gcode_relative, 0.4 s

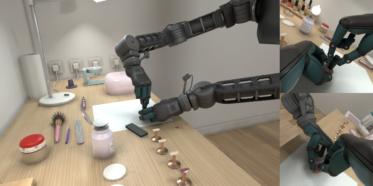R 621 -286 806, -1 -1 -100, 25 97 -1, 2, tips 15 34 124, 16 58 125, 7 44 63, -10 43 56. L 618 -283 764, 18 -87 -45, -98 -20 0, 22, tips 14 -30 124, 24 -66 125, 6 -67 125, -10 -43 55. Base. Camera 1034 249 1067, -56 -76 -31, -79 61 -5

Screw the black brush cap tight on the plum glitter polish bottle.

T1 G91 G1 X0.2 Y-0.4 Z0.6 A-0.3 B-0.2 C-28.2 S0.0
T2 G91 G1 X0.0 Y0.0 Z0.0 A0.0 B0.0 C0.0 S6.7
T2 M100 (thumb) 0.9 -3.0 -2.0
T2 M100 (index) -0.6 1.8 -0.1
T2 M100 (middle) 0.1 2.0 -1.0
